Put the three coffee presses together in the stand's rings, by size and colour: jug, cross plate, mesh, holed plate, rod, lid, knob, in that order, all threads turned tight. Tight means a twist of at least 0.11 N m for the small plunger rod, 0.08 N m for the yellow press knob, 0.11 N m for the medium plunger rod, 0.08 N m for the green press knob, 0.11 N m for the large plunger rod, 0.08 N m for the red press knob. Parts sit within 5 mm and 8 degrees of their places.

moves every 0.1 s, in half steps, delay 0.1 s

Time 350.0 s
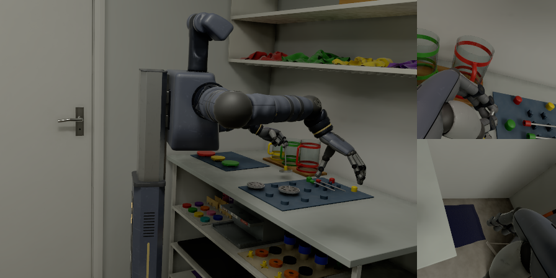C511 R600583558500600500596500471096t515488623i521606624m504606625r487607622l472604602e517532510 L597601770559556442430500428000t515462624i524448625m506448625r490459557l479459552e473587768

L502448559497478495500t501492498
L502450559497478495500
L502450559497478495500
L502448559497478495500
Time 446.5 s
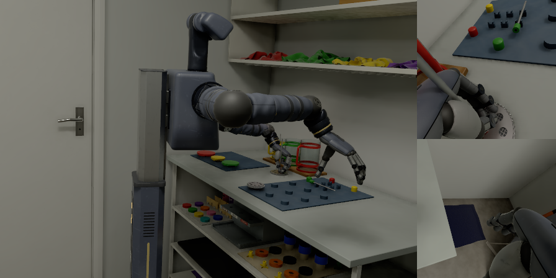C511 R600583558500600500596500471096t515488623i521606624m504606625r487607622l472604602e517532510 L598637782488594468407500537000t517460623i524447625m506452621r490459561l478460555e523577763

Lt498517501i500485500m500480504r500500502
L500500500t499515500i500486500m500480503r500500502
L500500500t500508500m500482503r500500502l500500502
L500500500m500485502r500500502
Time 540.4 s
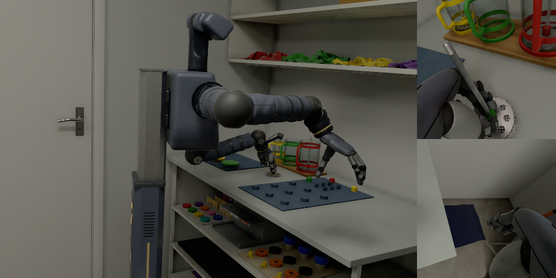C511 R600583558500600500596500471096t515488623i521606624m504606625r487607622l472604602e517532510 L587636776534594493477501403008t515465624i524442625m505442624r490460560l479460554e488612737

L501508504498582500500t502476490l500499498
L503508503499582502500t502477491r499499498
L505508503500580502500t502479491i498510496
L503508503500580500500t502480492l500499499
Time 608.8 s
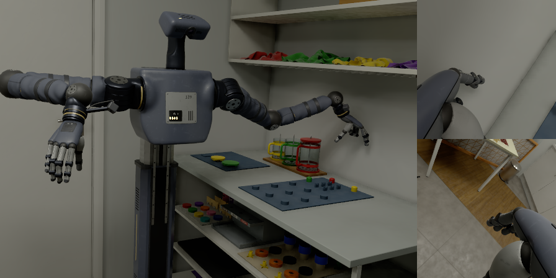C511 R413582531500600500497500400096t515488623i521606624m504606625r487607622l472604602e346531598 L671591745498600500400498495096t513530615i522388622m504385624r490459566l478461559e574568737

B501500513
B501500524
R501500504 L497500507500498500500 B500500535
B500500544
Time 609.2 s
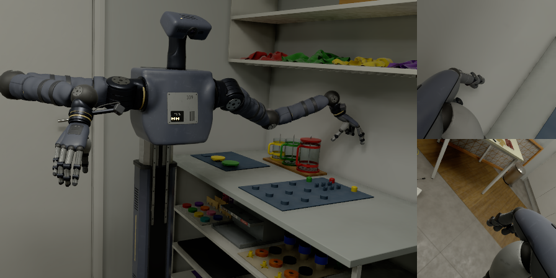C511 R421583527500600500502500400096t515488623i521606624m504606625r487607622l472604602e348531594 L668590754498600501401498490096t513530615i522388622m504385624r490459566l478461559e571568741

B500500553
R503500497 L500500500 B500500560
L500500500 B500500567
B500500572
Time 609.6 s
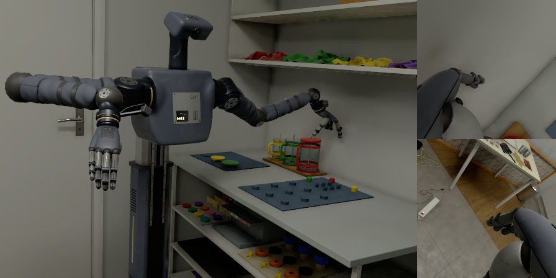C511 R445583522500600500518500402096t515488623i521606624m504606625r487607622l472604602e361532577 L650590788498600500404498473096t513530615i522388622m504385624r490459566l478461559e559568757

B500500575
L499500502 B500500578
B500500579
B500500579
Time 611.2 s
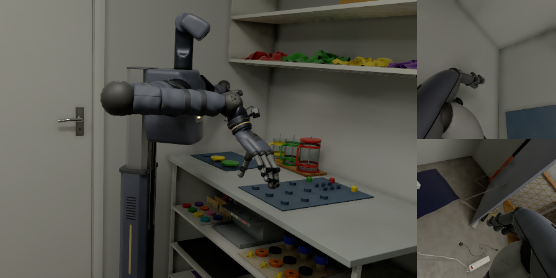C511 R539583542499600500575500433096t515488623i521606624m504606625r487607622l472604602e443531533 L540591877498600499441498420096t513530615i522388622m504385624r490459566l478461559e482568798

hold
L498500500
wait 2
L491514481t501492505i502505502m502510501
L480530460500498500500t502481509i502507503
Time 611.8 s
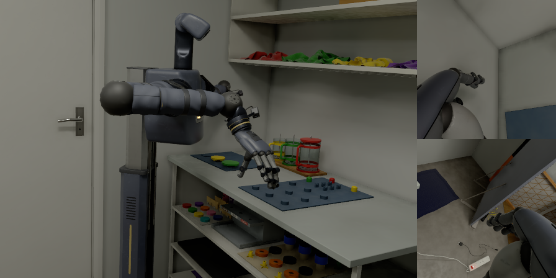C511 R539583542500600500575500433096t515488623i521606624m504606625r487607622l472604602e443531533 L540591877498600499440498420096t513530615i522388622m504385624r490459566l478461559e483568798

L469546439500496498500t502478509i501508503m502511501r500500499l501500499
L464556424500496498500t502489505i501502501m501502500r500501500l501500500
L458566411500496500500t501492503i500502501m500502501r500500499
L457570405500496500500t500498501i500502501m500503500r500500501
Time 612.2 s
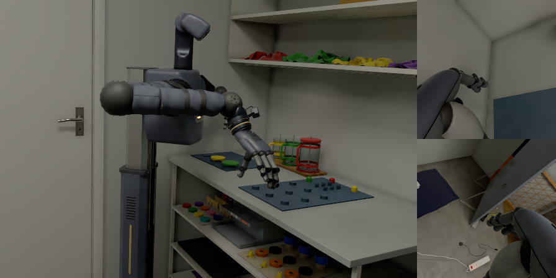C511 R539583542500600500575500433096t515488623i521606624m504606625r487607622l472604602e443531533 L534600865499600499442499418096t515510624i523396625m506396626r490460565l479461559e472580789

L457572405500496498500t500493502m500502500r501500500
L457572407500496498500t500490502i500504501m500504500r500500498l500500498
L459566413500496498500t500486502i500505501m500505500r500500497e445542416
L465556424l501500497
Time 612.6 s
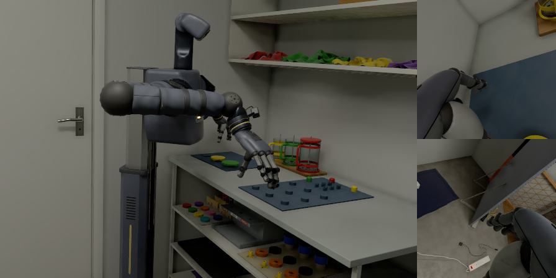C511 R539583542500600500575500433096t515488623i521606624m504606625r487607622l472604602e443531533 L525615844499600500445500416089t515504625i523400626m506398626r490460565l479461559e458594771

L472542443500498500500t500509498i501495498m500498499r500500502l500500502
L481530463r500500502l500500502
L491516481r500500502
L499506494498500500500i500495498m500499500r500500501l500500501
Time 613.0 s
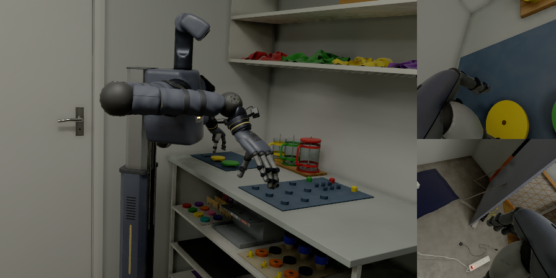C511 R539583542500600500575500433096t515488623i521606624m504606625r487607622l472604602e443532533 L519625831500600501447501415086t515503625i524404627m506400625r490460565l479461558e451600757

Li500495498
hold
L500502502
L500514500
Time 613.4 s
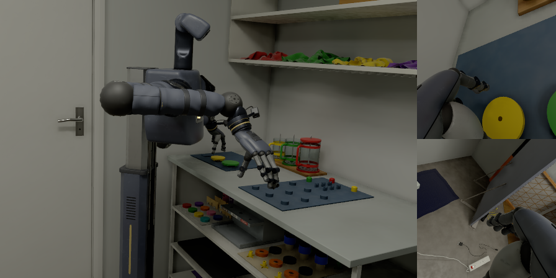C511 R539583542500600500575500433096t515488623i521606624m504606625r487607622l472604602e443532533 L519626830500600500447500415092t515507624i523403627m506399625r490460566l479461559e451600756

L500528500
L500536500
L500534500
L500528500
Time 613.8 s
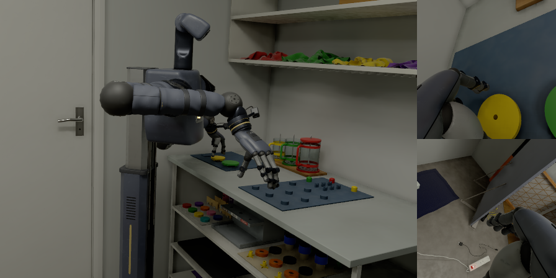C511 R539583542500600500575500433096t515488623i521606624m504606625r487607622l472604602e443532533 L519631830500600500447500415092t515508624i523403627m506399625r490460566l479461559e451601754

L500520500
L500512500
L500504500
hold
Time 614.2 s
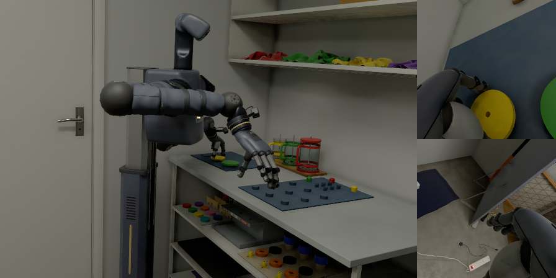C511 R539583542500600500575500433096t515488623i521606624m504606625r487607622l472604602e443532533 L519636830500600500447500415092t515508624i523403627m506399625r490460566l479461559e452602753

hold
Lt500492500i500501498m500509500
Lt500488500i500505498m500513500
Lt500489500m500512500
Lt500497499i500507499m500505500
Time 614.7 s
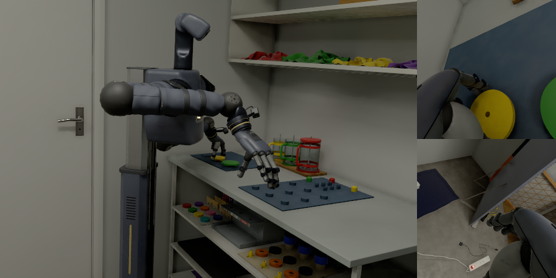C511 R539583542500600500575500433096t515488623i521606624m504606625r487607622l472604602e443532533 L519636830500600500447500415080t515501625i523405626m506406625r490460566l479461559e452602753

Li500501500m500501500
Lt500494501i500502501m500503500r500500499
Lt500488501i500503501m500505500r500500497l500500498
Lt500485501i500506501m500506500l501500497
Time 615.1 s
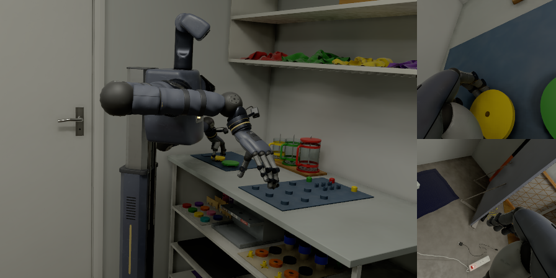C511 R539583542500600500575500433096t515488623i521606624m504606625r487607622l472604602e443532533 L519636830500600500447500415074t515498624i523409625m506410625r490460566l479461559e452602753

Lm500507499r500500497
Li500506500r500500497l501499497
Lr500500497
Lm500507500r500500497l500500498
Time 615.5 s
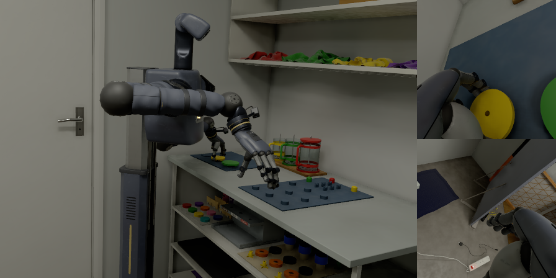C511 R539583542500600500575500433096t515488623i521606624m504606625r487607622l472604602e443532533 L519636830500600500447500415072t515496625i524410626m506410625r490460562l479460556e452602753

Lr500500497l500500498
L502488501
L507468503t501487500r500499497l500499498
L527456510
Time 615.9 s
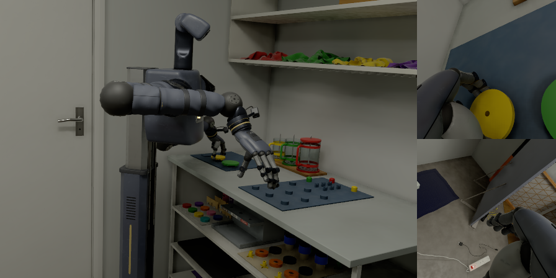C511 R539583542500600500575500433096t515488623i521606624m504606625r487607622l472604602e443532533 L520634830500600500447500415072t515496625i524410626m506410625r490460559l479460553e452602753

L557456522
L579458530i499506500r499499499l500499499
L588460533
L590458532
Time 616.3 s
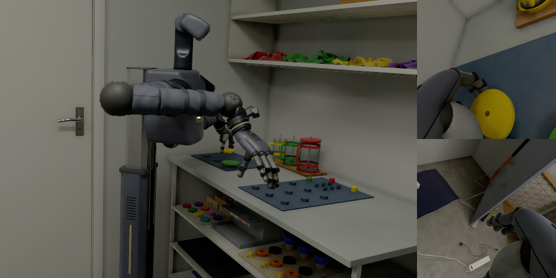C511 R539583542500600500575500433096t515488623i521606624m504606625r487607622l472604602e443532533 L533624835500600500447500415072t515496625i524410625m506410625r490459557l478459552e459600764

L588456533r500498499
L588456533
L588458533
L588458533
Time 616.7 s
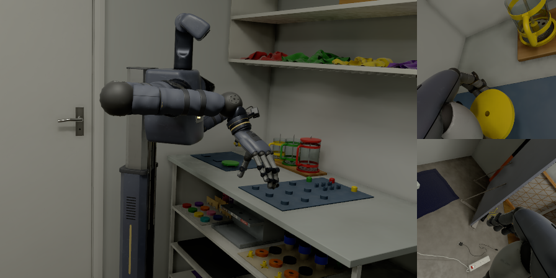C511 R539583542500600500575500433096t515488623i521606624m504606625r487607622l472604602e443532533 L552615843500600500447500415072t516496625i523410625m506410625r490457556l478458551e475596778

L588458533
L588456533
L590456532
L589458530
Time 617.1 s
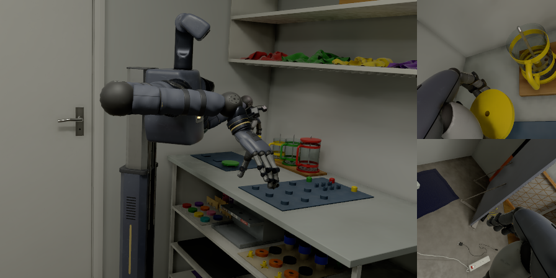C511 R539583542500600500575500433096t515488623i521606624m504606625r487607622l472604602e443532533 L571606850499600500447499415072t516496625i523410625m506410625r490457556l478458551e492586788

L589458530e571426532
L586462531
L579468529
L567476523
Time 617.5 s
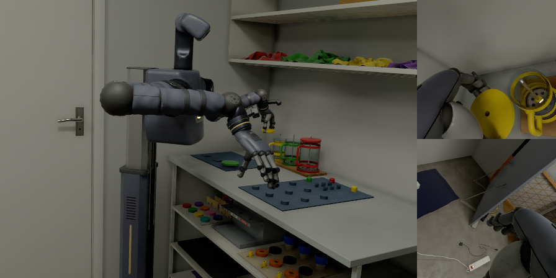C511 R539583542500600500575500433096t515488623i521606624m504606625r487607622l472604602e443532533 L590598858499600500447499415072t516496625i523410625m506410625r490457556l478458551e509570796

L552484519
L536494514
L520498506
hold
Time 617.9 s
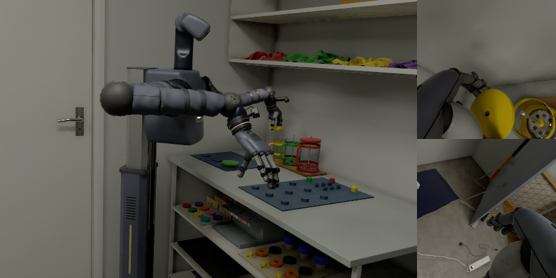C511 R539583542500600500575500433096t515488623i521606624m504606625r487607622l472604602e443532533 L600594862499600500447499415072t516496625i523410625m506410625r490457556l478458551e521559796

hold
hold
L511502485502500500500
L522504470
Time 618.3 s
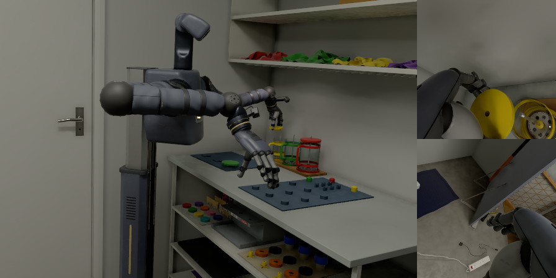C511 R539583542500600500575500433096t515488623i521606624m504606625r487607622l472604602e443532533 L600594861500600500447500415072t516496625i523410625m506410625r490457556l478458551e522559796

L527504465502500501500
L525504467
L515512478502500500500
L506516490
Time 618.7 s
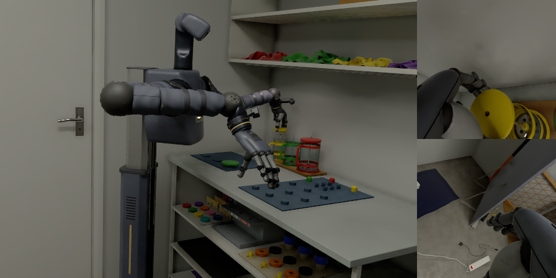C511 R539583542500600500575500433096t515488623i521606624m504606625r487607622l472604602e443532533 L606596854499600502447501415072t516496625i523410625m506410625r490457556l478458551e523561794

L502512500
L500504500
hold
hold
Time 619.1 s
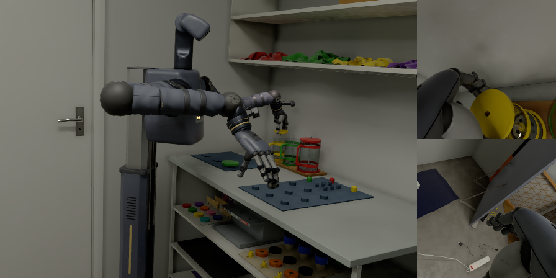C511 R539583542500600500575500433096t515488623i521606624m504606625r487607622l472604602e443532533 L606598854500600502447502415072t516496625i523410625m506410625r490457556l478458551e523563794

hold
hold
L499500502
L499504502
L499506502
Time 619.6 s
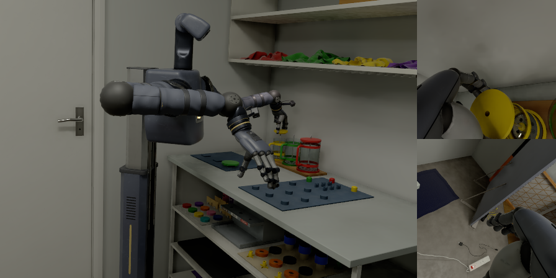C511 R539583542500600500575500433096t515488623i521606624m504606625r487607622l472604602e443532533 L606598854500600502447502415072t516496625i523410625m506410625r490457556l478458551e523563794

L498508500
L500508500
L500510500
L500510500
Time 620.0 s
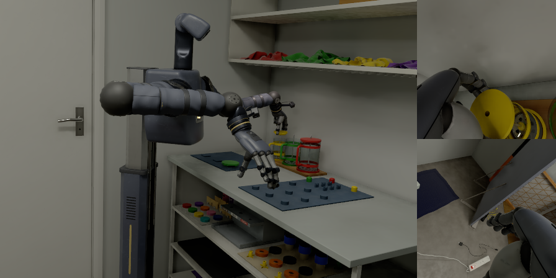C511 R539583542500600500575500433096t515488623i521606624m504606625r487607622l472604602e443532533 L606600854500600502447502415072t516496625i523410625m506410625r490457556l478458551e523563794

L500508500
L500508500
L500508500
L498508499
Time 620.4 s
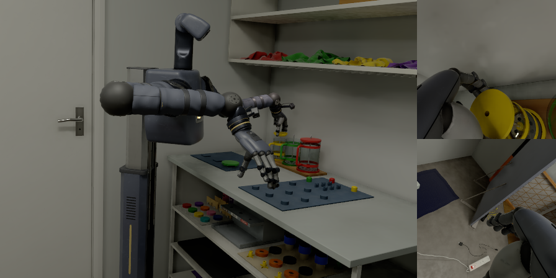C511 R539583542500600500575500433096t515488623i521606624m504606625r487607622l472604602e443532533 L606601854500600502447502415072t516496625i523410625m506410625r490457556l478458551e523564794

hold
hold
hold
hold
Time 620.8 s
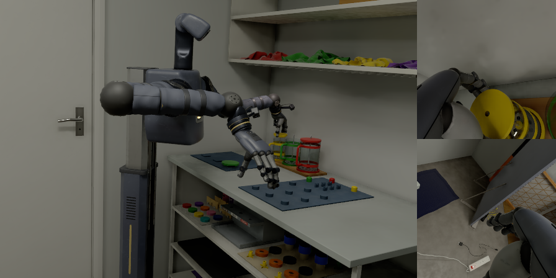C511 R539583542500600500575500433096t515488623i521606624m504606625r487607622l472604602e443532533 L606603854500600502447502415072t516496625i523410625m506410625r490457556l478458551e523565793

L500498500
hold
L500508500
L500514500500500502500
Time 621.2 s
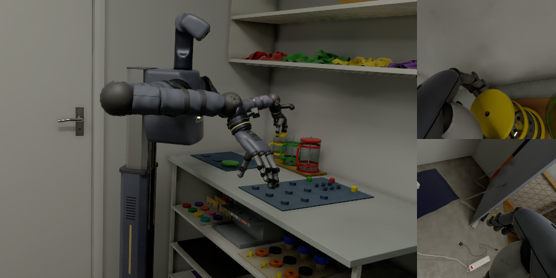C511 R539583542500600500575500433096t515488623i521606624m504606625r487607622l472604602e443532533 L606603854500600502447502415072t516496625i523410625m506410625r490457556l478458551e523564793

L500516500
L500516498
L500516498
L500514500
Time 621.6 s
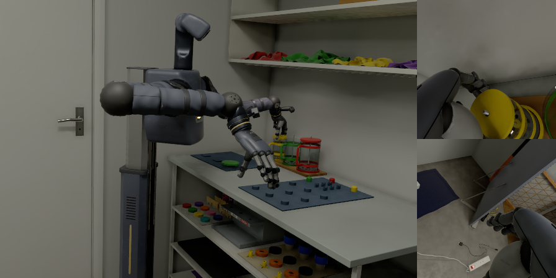C511 R539583542500600500575500433096t515488623i521606624m504606625r487607622l472604602e443532533 L606606854499600502447501415072t516496625i523410625m506410625r490457556l478458551e523566793

L500514500
L500514498
L500508500
L500506500
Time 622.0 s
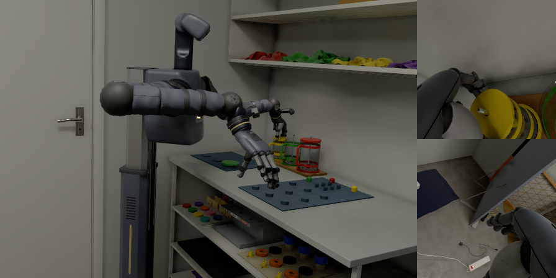C511 R539583542500600500575500433096t515488623i521606624m504606625r487607622l472604602e443532533 L606609854499600502447501415072t516496625i523410625m506410625r490457556l478458551e523567792

hold
hold
L500502502
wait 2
L500502500
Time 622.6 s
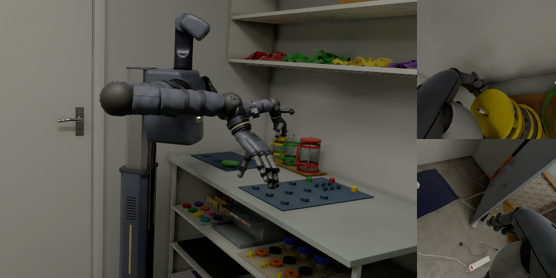C511 R539583542500600500575500433096t515488623i521606624m504606625r487607622l472604602e443532533 L606609854499600502447501415072t516496625i523410625m506410625r490457556l478458551e524567792

Lt500492500i500504500m500504499
L500504500t500499500i500501500m500501500
L500506500t500501500i500499500m500499500
Lt500502500i500497500m500497500
Lt500503500i500496500m500496500
Lt500506500i500493500m500494500r500501501l500501501
